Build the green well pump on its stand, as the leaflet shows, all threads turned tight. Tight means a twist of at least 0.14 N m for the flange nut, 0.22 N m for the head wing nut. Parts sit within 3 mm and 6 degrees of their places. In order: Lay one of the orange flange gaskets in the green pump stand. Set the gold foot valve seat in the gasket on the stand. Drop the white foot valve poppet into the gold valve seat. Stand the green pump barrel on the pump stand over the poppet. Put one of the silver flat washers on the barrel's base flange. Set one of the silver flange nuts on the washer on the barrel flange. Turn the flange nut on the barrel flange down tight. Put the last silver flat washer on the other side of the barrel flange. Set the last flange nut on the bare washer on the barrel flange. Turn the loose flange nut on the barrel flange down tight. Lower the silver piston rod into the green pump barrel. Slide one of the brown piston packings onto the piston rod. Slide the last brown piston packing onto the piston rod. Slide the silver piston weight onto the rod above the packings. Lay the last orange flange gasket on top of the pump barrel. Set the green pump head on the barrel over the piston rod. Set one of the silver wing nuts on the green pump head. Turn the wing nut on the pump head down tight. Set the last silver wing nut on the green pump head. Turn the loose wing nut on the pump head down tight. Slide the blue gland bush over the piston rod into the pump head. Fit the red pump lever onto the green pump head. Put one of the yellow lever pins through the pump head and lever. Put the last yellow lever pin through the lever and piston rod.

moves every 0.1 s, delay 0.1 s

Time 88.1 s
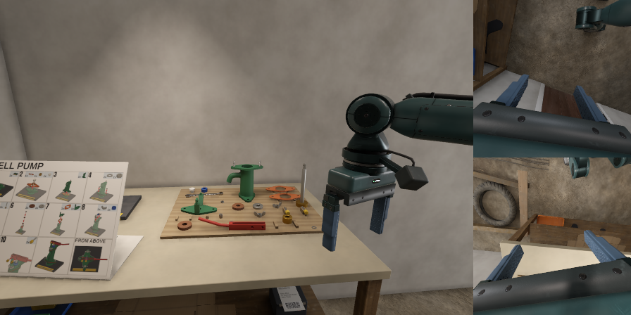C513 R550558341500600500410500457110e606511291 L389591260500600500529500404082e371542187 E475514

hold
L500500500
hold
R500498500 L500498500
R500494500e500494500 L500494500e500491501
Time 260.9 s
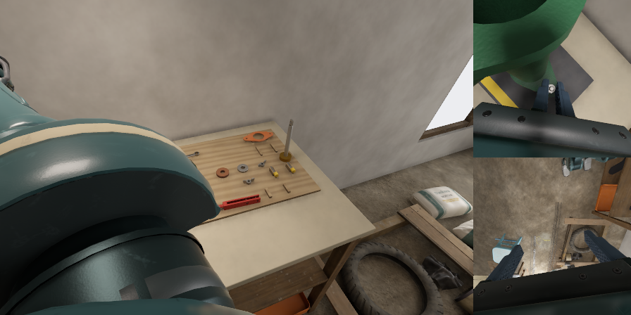C539 R623547199500600500441500581110e583500135 L366635375455583532556499583013e408525322 E554540

hold
hold
L500499500500501500510
L500499500500501500509
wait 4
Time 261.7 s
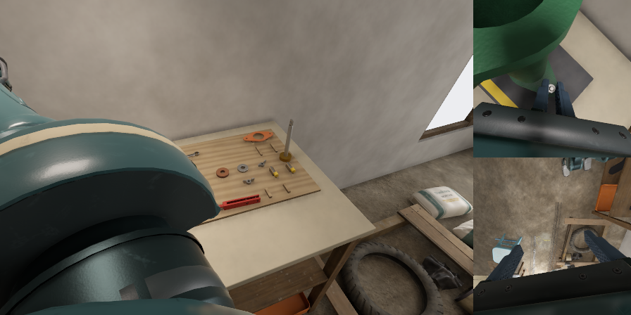C539 R623547199500600500441500581110e583500135 L366635375455583532557499582015e408525322 E554540

hold
hold
L501501500
hold
hold
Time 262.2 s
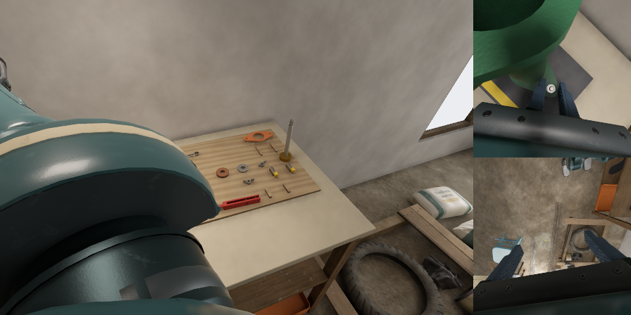C539 R623547199500600500441500581110e583500136 L366635375455583532557499582022e407525322 E554540

hold
L503491500
L506484500501497500500
L504486499501486500500
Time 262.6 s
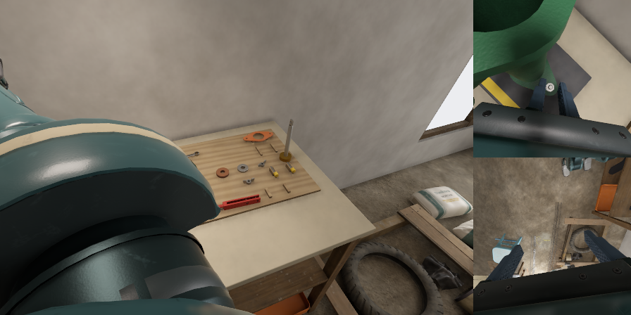C539 R623547199500600500441500581110e583500135 L367632375454583532556499583022e407522320 E554540

L500495500500474500500
L498500500499467500500
L498501499500466500503e507514513
L499500498500466500500
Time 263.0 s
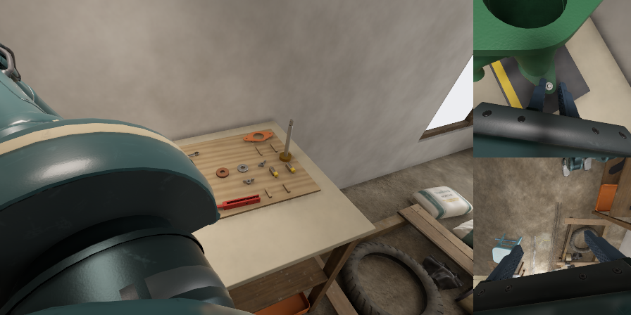C540 R623547199500600500441500581110e583500135 L367631375445583510517499599025e410525325 E554540

L500500499500466500500
L501501499500466500500
L501501499500467500500
L501500499500467500500
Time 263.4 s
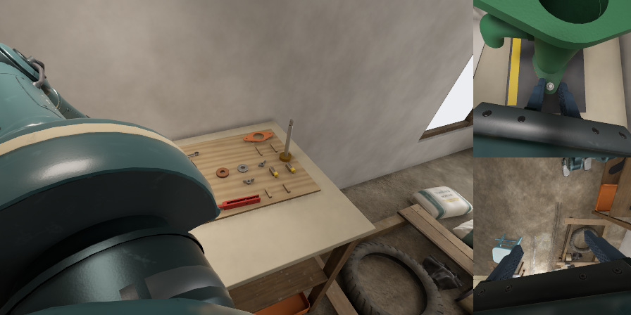C539 R623547199500600500441500581110e583500135 L367631374447583483468500595025e415533332 E554540

L501500499500469500500
L500505500500480500500
L497510500
L496511498
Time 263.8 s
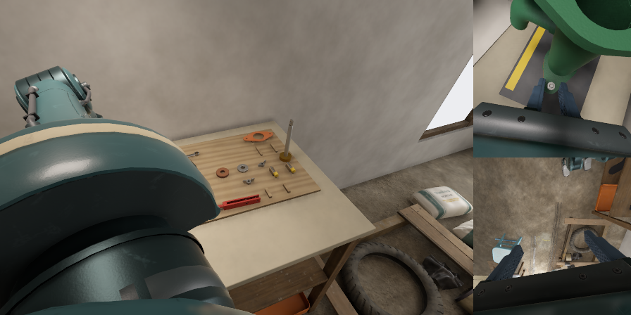C539 R623547199500600500441500581110e583500135 L367633374455583468442500581025e424543340 E554540

L496509498501500500475
hold
L500502500500500500500
hold
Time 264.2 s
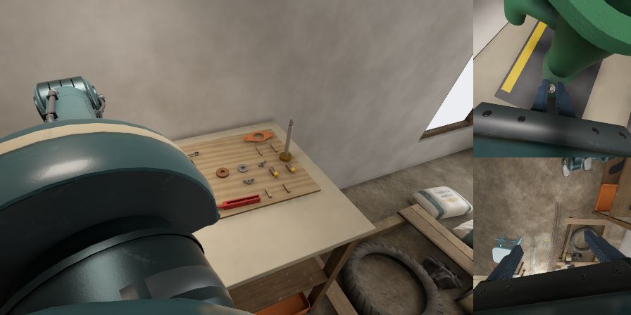C539 R623547199500600500441500581110e583500136 L366635373455583468442500581013e426546341 E554540

hold
L500500501500500500500
hold
hold
L499500500500506500500
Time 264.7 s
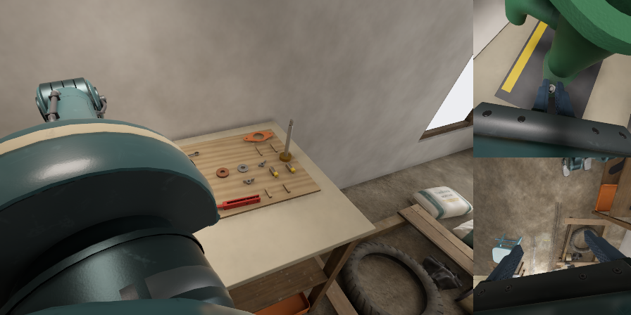C539 R623547199500600500441500581110e583500136 L366635373455583467441500581012e426546341 E554540

L499500500500512500500
L499500501500515500500
L499500501500515500500
Re500500500 L500500502500512499500e494489496
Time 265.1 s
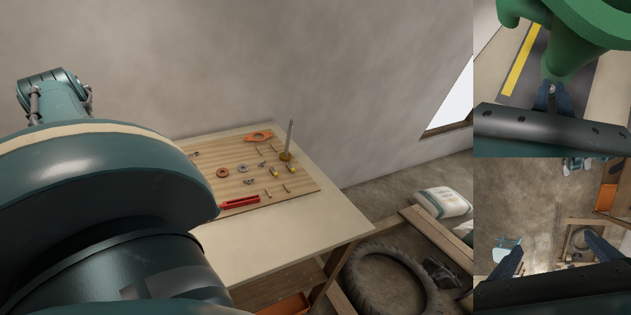C539 R623547199500600500441500581110e583500136 L366635374450583475454499589013e421540337 E554540

L500500501500508499500
L500500501499506500500
L500500501500505500500
L499500501500505500500
